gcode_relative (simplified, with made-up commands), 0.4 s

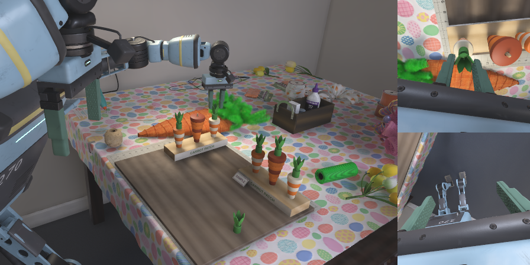R 378 -209 455, 0 0 -100, 0 -100 0, 110. L 547 578 188, 0 -1 -100, -92 -39 0, 31. Base. Camera 610 -663 704, -9 88 -46, 99 12 5

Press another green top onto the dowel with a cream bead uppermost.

T2 G91 G1 X-0.1 Y0.0 Z0.4 A-0.1 B0.1 C0.0 S44.3
